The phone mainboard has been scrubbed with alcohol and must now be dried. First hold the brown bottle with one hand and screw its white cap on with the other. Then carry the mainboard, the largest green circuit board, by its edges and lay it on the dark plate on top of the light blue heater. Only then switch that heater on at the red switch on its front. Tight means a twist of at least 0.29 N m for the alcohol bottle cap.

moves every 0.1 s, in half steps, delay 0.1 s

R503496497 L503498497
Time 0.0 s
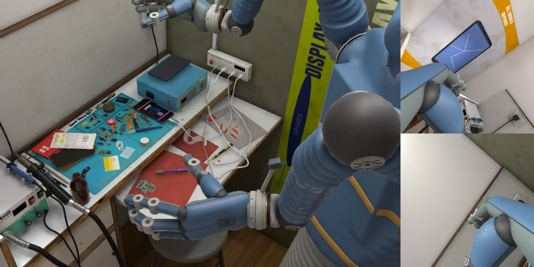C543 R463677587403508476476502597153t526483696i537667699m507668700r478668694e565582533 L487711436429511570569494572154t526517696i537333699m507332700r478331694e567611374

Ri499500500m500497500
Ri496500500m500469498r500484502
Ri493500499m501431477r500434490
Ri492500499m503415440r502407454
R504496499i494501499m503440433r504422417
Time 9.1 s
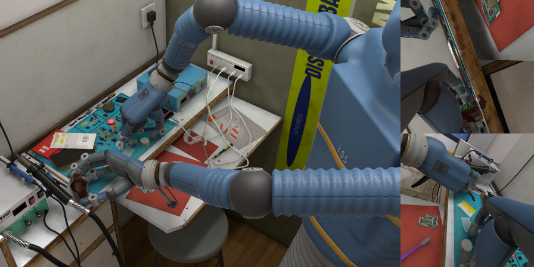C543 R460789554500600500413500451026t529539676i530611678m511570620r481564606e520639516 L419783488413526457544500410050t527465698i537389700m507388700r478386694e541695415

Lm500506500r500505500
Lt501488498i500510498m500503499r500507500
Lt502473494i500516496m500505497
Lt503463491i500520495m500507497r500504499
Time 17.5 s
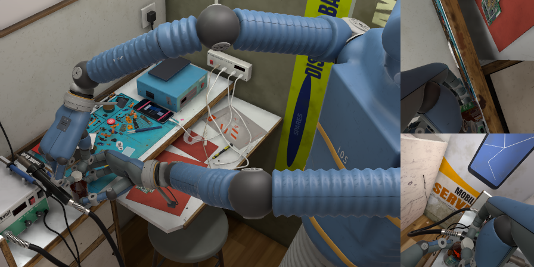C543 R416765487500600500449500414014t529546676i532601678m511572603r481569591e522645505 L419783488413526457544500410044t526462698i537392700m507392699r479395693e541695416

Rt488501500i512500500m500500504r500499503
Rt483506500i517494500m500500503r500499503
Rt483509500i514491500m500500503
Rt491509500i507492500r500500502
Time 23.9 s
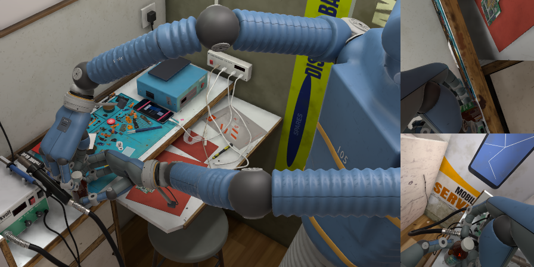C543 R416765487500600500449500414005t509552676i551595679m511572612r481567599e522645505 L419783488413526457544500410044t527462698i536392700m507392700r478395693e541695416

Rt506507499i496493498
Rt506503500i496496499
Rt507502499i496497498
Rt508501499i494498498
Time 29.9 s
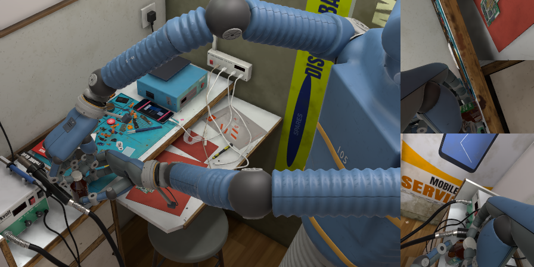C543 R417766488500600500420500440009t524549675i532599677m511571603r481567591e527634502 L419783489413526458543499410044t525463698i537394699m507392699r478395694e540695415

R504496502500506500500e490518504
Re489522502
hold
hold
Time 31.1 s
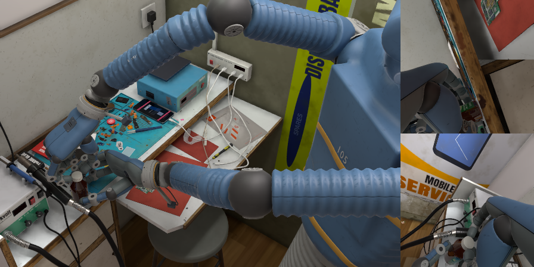C543 R417766488500600500417500444017t524544676i531604677m511571602r481568591e528633502 L419783488413526457544499410044t527462698i537392700m508392699r477395694e540695415

Rt504500500m500500510r500499509
Rm500501507r500498508
R504490499t501497500i499503500m500501505e488516508 Lt501483496i500511497m500504499r500503499
R503478497i500503500r500499503e489504521 Lt501500500i500501500m500501500r500501500
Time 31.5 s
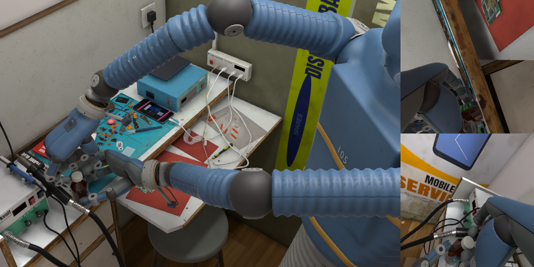C543 R417766488500600500417500444021t529542676i531608678m511570616r481565603e528633502 L419783488413526457544500410044t527462698i537392700m508392699r477395694e541695416

R504460499e495490524 Lt500501500i500499500m500498500r500498500
R506442500500496500500m500500501r500500501e501486516 Lt500502500i500497500m500497500r500497500
R511428503500490500500e504484510 L513494502t500502500i500496500m500496500r500496500
R518420505500480500500e504482513 L528488510t500506500i500491500m500493500r500488500
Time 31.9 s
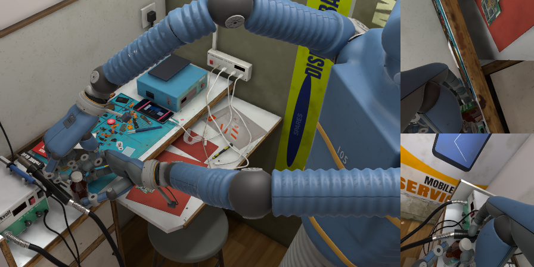C543 R417760488500600500418500443025t529539676i531611678m511570619r481564606e530627505 L419783488413526457544500410050t527466698i537389700m508389700r477393694e541695416

R525420510500474500500e503480521 L550482522t500511500i500486500m500488500r501485500
R533424516501470501500e505476526 L572474534t500508500i500490500r501486500
R547438525506472503500e510470526 L593470537t500504500m499494500
R562458532508476506500 L610462535500498497500
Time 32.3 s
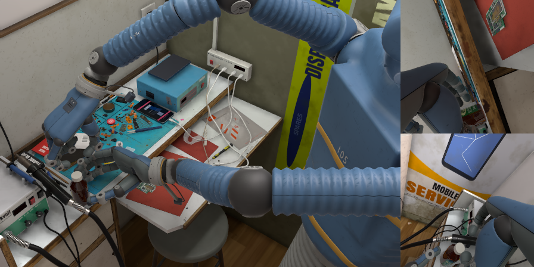C543 R420748490499600501426499433025t529539676i531611678m511570620r481564606e533620508 L426781491413526458544500410071t527474698i537377700m508378700r478378694e540692415

R575480537509484510500 L618460511502498496500t500499500e495462483
R582500539511488512500 L617458480503498492500e495452456
R582514539512492513500e523460528 L609462444505496487500e495450426
R580522537514494515500e520468528 L598460421505496485500e500444411
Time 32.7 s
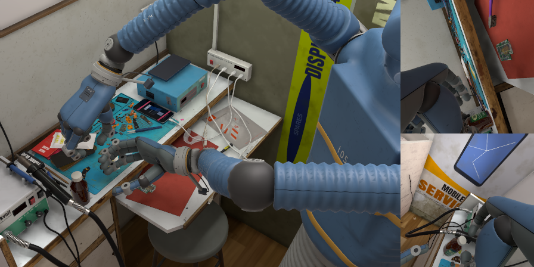C543 R433744498490599506435498424025t529539676i531611678m511570620r481564606e541605515 L448774494414530459543501410072t527474698i537376700m507377700r478375694e539681407

R579530536514494515500 L593466406506494483500e503448402
R579536536514494515500 L592464405506496483500e510448401
R575542534515492513500 L592464405506494483500e514448403
R572556531515492513500e501526448 L592466405506494483500e520452403
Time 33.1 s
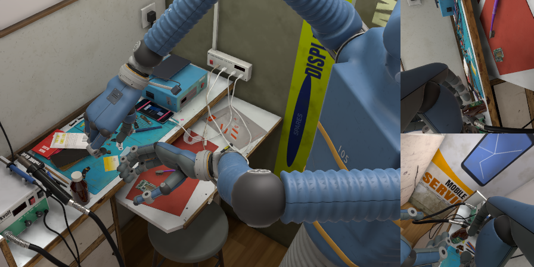C543 R444748504480597513437497423025t529539676i531611678m511570620r481564606e545600518 L463770481417539461543501410072t527474698i537376700m507377700r478375694e540673393

R565564527516492515500e485534443 L593464404505494485500e525452403
R557570524516494515500e477542454 L591464403505494485500e531452401
R551580521516494515500e468552462 L592468405505494482500e538454400
R544580519516494515500e463558469 L592466405505494482500e544454397
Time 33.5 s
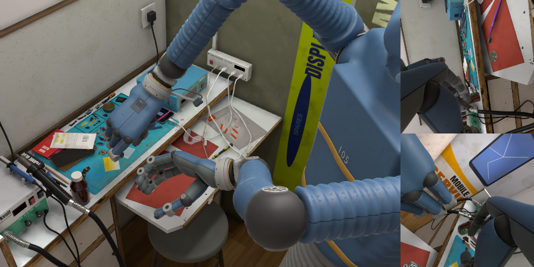C543 R454758510470593519440497420025t529539676i531611678m511570620r481564606e546604508 L480765465421549463543501410072t527474698i537376700m507377700r478375694e544664374

R542582516515494513500e457564477 L587468409504494483500e548456402
R542582516515494513500e454568482 L583470416503496486500e551460410
R538576514514494515500e452568489 L567476431503496489500e546468426
R535570514514494515500e454566494 L552480447502496490500e538474444
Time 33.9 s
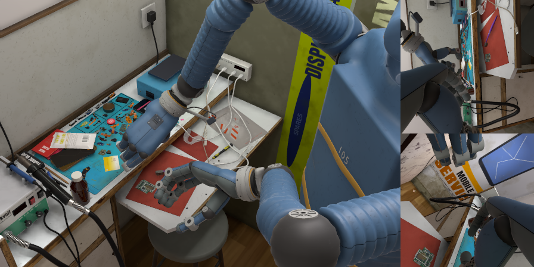C543 R461772513460588526443499418025t529539676i531611678m511570620r481564606e540614503 L496760450426558465544501410072t527474698i537376700m507377700r478375694e553656355

R528558513511494512500e459558500 L534486466
R521544511508496509500e467546503 L516492482499496496500
R515526508e477532505 L506496495
R510512505e486516505
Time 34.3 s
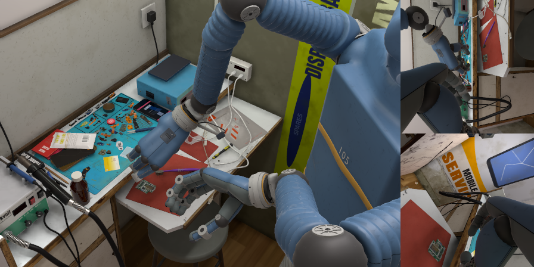C543 R465783516452582530446500416025t529539676i531611678m511570620r481564606e534624502 L503758442429561465544501410072t527474698i537376700m507377700r478375694e559653347

R504502502501500499500e493508504
Re496504504
hold
R503496500500500500500
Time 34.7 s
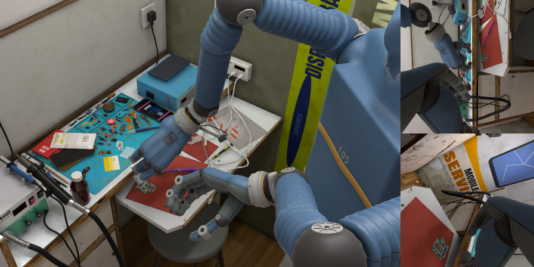C543 R466785516452582531446500416025t529539676i531611678m511570620r481564606e532625502 L503758442430562464545500411072t527474698i537376700m507377700r478375694e558653347

hold
hold
hold
hold
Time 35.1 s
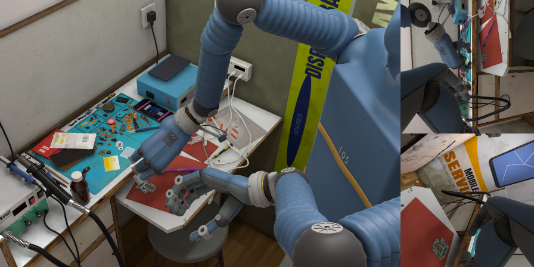C543 R466785516452582531446500416025t529539676i531611678m511570620r481564606e532625502 L503757442430561464545500411072t527474698i537376700m507377700r478375694e558653347

hold
R501498501 L503498500
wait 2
R500516503e479516525
R500538503e463534539
R497564506e452560539
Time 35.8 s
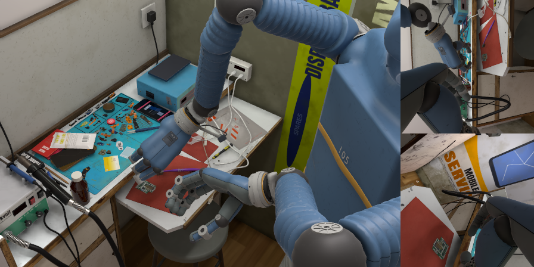C543 R466786517452582531446500416025t529539676i531611678m511570620r481564606e532625503 L503758442430561464545500411072t527474698i537376700m507377700r478375694e558653347

R496576504e452578519
R496574504e460580507 L501498501
R500566503e466576504
R501548501
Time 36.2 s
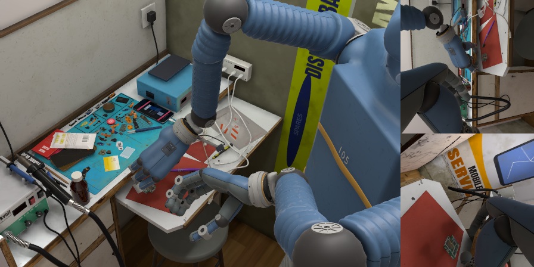C543 R465799517452582531446501416025t529539676i531611678m511570620r481564606e524636507 L503758442430561464545500411072t527474698i537376700m507377700r478375694e558653347

R503534500
R503522500
R503516500
R503512500
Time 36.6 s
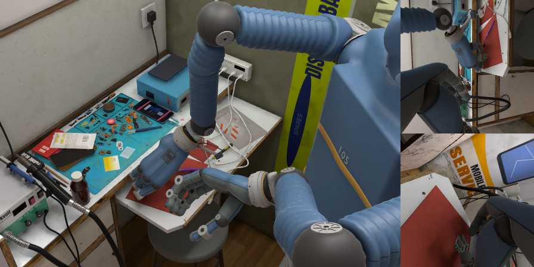C543 R464807518452582531446500416025t529539676i531611678m511570620r481564606e521644507 L503758442430561464545500411072t527474698i537376700m507377700r478375694e558653347

R501508499
hold
R503502500
Rt501500500
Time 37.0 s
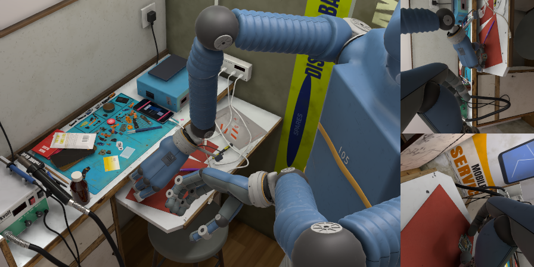C543 R464809518452582531446500416025t529539676i531611678m511570620r481564606e520646507 L503758442430561464545500411072t527474698i537376700m507377700r478375694e558653347

Rt500504500i500495500
hold
hold
Rt501506500i501495500
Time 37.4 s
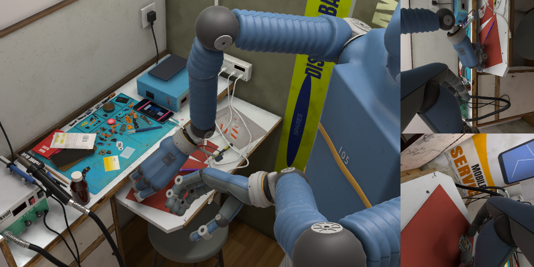C543 R464809518452582531446500416021t529541676i531608678m511570620r481564606e520646507 L503758442430561464545500411072t527474698i537376700m507377700r478375694e558653347

hold
Ri500495500
Rt500499500i500499500
Rt500501499i500497499m500500498r500500498
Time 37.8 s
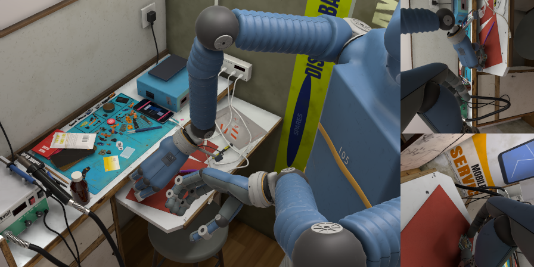C543 R464809518452582531446500416017t529545676i531606679m511570620r481564606e520646507 L503758442430561464545500411072t527474698i537376700m507377700r478375694e558653347

Rt501503498i501495498m500499495r500500495
Rt501504498m500499495
R504496502t500505499i501494498m500500495r500500495
R504490502m500500495r500500495
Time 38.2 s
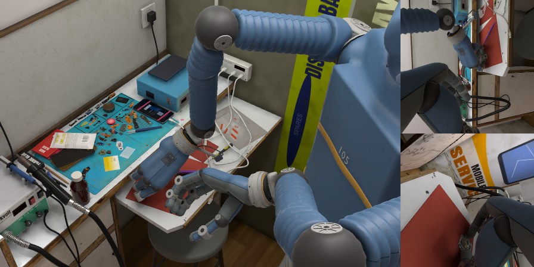C543 R464809517451582531446500416017t530544676i531605678m511569615r482564602e520646507 L503758442430561464545500411072t527474698i537376700m507377700r478375694e558653347

R504484502m500500495r500501495
R501476501t500504499i500496499m500500495r500501496
R503476500t500503499i500498499m500500495r500501496
Rm500501497r500502498
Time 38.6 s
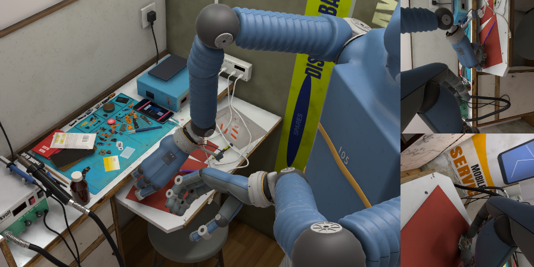C543 R465806518452582531446500416017t529544676i531605679m511569608r481565596e521643507 L503758442430561464545500411072t527474698i537376700m507377700r478375694e558653348

R501492499
Rm500501501r500501501
hold
hold
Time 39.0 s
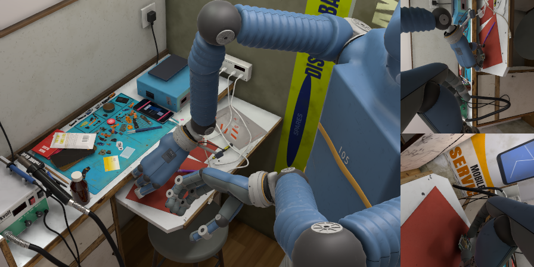C543 R465805518452582531446500416018t529544676i531605678m511570606r481567594e522643507 L503758442430561464545500411072t527474698i537376700m507377700r478375694e558653348

R503492500 L503494500
R503482500e499492501 L503484500e500488500
R501466499e497476500 L503468500e500472500
R501450499e497460500 L503448500e500454500
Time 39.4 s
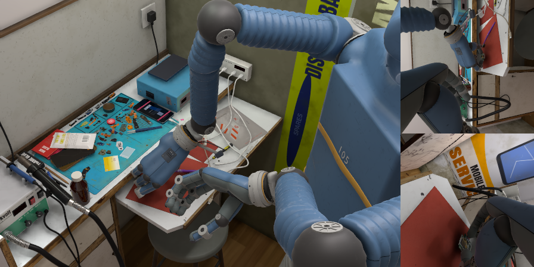C543 R464803518451582531446500416018t529544676i531605678m511571607r481567595e522641507 L503756442430561464545500411072t527474698i537376700m507377700r478375694e558651348

R503438500e499446501 L504436502e503442497
R503434500e500442503 L503434500e503438497
R503434500e500444503 L503436500e503440497
R503438500e498446504 L501438499e501444499
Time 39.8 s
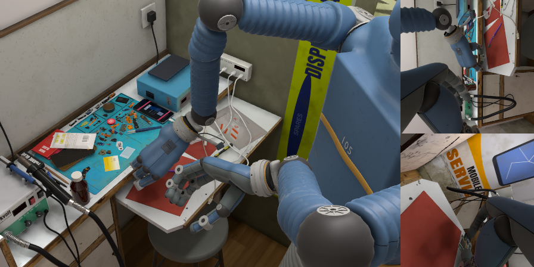C543 R465794518452582531446500416018t529544676i531605678m511571607r481567595e522633507 L503746442430561464545500411072t527474698i537376700m507377700r478375694e559643348

R503442500e497450503 L501442501e501446499
R501444501e497452503 L501444501e501448499
R500446500e499454501 L503446500e501452499
R501448501e499456501 L503448500e500454497
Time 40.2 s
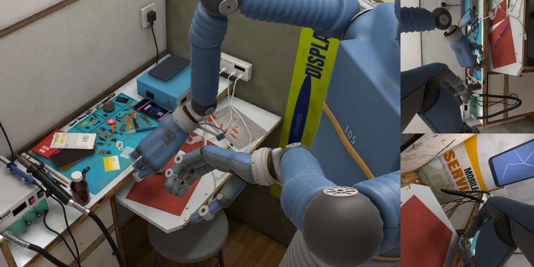C543 R464783518452582531446500416018t529544676i531605678m511571607r481567595e522620507 L503735442430562464545500411072t527474698i537376700m507377700r478375694e559630348

R501450499e496458501 L503450500e500456497
R503458500e493466501 L503458500e496464498
R501472499e493480501 L503472500
hold
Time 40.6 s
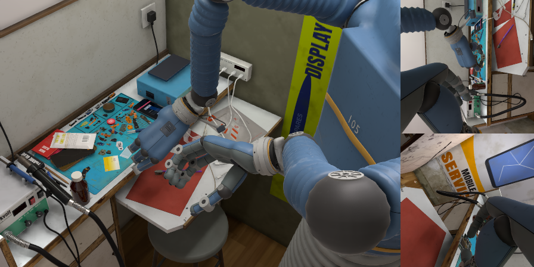C543 R464776518452582531446500416018t529544676i531605678m511571607r481567595e522614507 L503728442430562464546500411072t527474698i537376700m507377700r478375694e559624348

hold
R503496500
hold
hold
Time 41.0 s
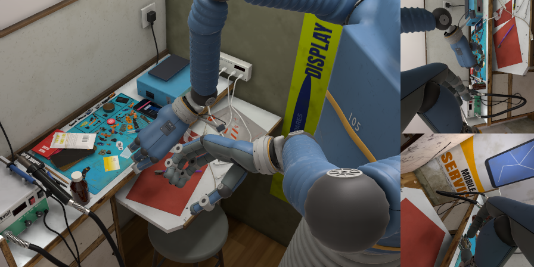C543 R464776518452582531446500416018t529544676i531605678m511571607r481567595e522613507 L503728442430562464545500411072t527474698i537376700m507377700r478375694e558623348

R503492500
R503478500
R503458503500502500500
R506438519500506500500
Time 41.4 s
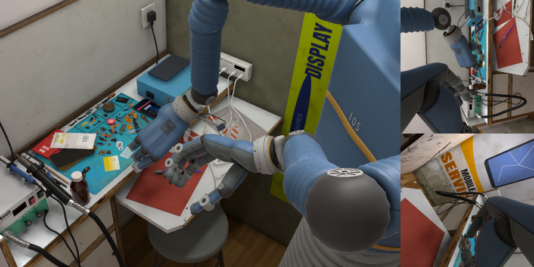C543 R464774518452582531446500416018t529544676i531605678m511571607r481567595e522612507 L503728442430561464545500411072t527474698i537376700m507377700r478375694e558623348

R508428541500514500500
R512436576500526500500t501503499i501497499
R514452604500534500500t501504499i501496499m500500499r500500499
R516468624500542500500m500501497r500501498
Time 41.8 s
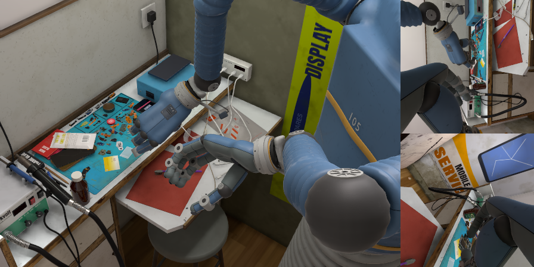C543 R466762529456582537436500423018t530544676i531605678m511571607r481567595e526600511 L503728442430561464545500411072t527474698i537376700m507377700r478375694e558623348

R517476631500544500500t500505498i500495498m500501496r500501497
R517480631500546500500m500501496r500501497
R517480631503546500500t501506498i501494498
R516480629503546500500r500501498
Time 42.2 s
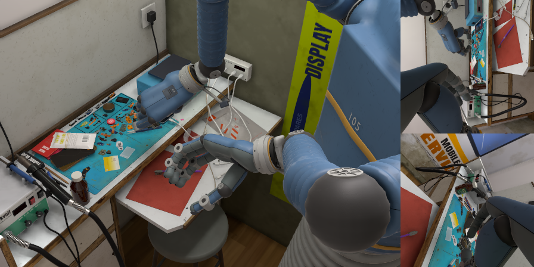C543 R469759549466582545420499440018t530544676i531605679m511572603r481568591e525598516 L503728443430561464545500411072t527474698i537376700m507377700r478375694e558623348

R516480629503548500500m500500499
R518480630503548500500
R517480631503548500500
R517478631503548500500
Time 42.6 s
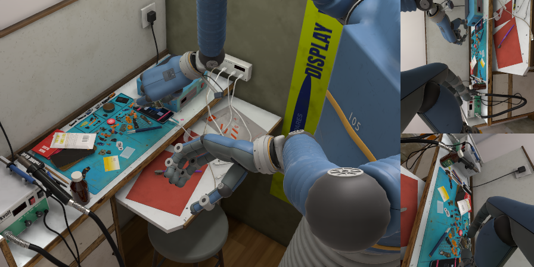C543 R472756573480582553406500465018t530544676i531605679m511572601r481569590e524596523 L503728443430561464545500411072t527474698i537376700m507377700r478375694e558623348

R514478631503548500500
R514478631503548500500
R515478632503546500500 L503498497
R515478632503546500500e488512522
